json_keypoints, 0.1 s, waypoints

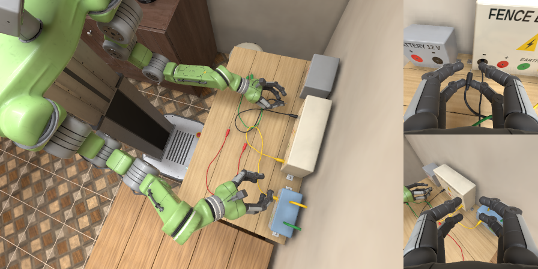R 641 -146 1152, 58 58 -58, 71 -71 0, 31, tips 18 -24 147, 18 24 146, -18 24 146, -18 -24 146. L 617 217 947, 88 8 -46, 10 -100 0, 26, tips 18 21 146, 18 -21 146, -18 -16 146, -18 6 142. Base. Camera 629 -198 1847, -28 20 -94, 92 34 -20
{"right": {"points": [572.1, -215.8, 1221.0, 623.2, -128.1, 1151.9, 659.7, -164.4, 1151.9], "thumb": [18.4, -23.6, 146.6], "index": [18.4, 23.9, 146.3], "middle": [-18.4, 23.9, 146.2], "ring": [-18.4, -23.9, 146.3]}, "left": {"points": [510.6, 206.6, 1002.1, 619.1, 193.9, 947.2, 614.6, 239.7, 947.0], "thumb": [18.3, 21.3, 146.4], "index": [18.4, -20.8, 146.4], "middle": [-18.4, -16.3, 145.8], "ring": [-18.4, 6.2, 142.4]}, "base": [0.0, 0.0, 0.000]}

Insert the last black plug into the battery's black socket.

{"right": {"points": [571.9, -216.7, 1220.3, 623.4, -129.1, 1151.5, 659.8, -165.4, 1151.7], "thumb": [18.4, -24.2, 146.8], "index": [18.4, 24.2, 146.3], "middle": [-18.4, 24.2, 146.3], "ring": [-18.4, -24.3, 146.3]}, "left": {"points": [509.9, 233.3, 999.6, 618.4, 220.7, 944.8, 614.1, 265.6, 944.6], "index": [18.4, -20.9, 146.4], "middle": [-18.4, 0.4, 139.0], "ring": [-18.4, -10.3, 133.2]}, "base": [-0.1, 0.1, 0.000]}
